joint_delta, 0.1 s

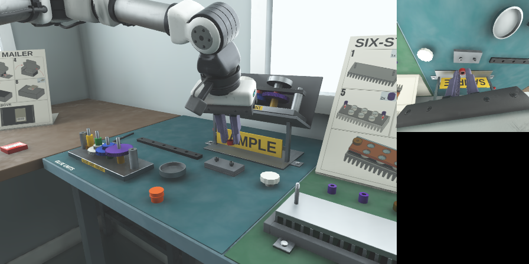R joints -27 103 98 121 105 81 76, 676 -215 80, 38 4 -92, -13 99 0, 14. Torso joints 632. Base. Camera 165 -443 269, 82 49 -30, 50 -87 -4

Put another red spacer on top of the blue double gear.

R419527472562468528432486 B500500500
